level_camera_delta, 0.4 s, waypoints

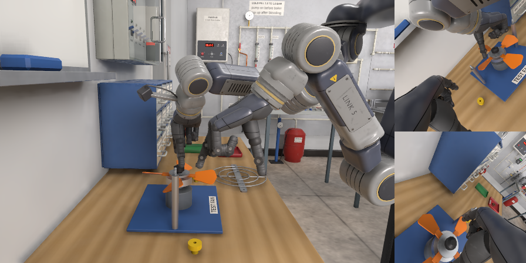R -44 212 691, 0 100 0, -18 0 98, 71, tips 15 -12 123, 15 104 124, 6 44 75, -10 40 66, -21 39 59. L 63 163 475, 0 100 0, 96 0 -27, 69, tips 15 10 124, 15 -104 124, 6 -43 75, -10 -40 66, -21 -39 59. Base. Camera 359, 0 21 98, 100 -2 0

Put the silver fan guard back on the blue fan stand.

R533479556500470500469t500520495i500474484m500500500r500501499l500500500 L515522549500496500467t501479491i501526484m500500500r500500500l499500500 B500500500
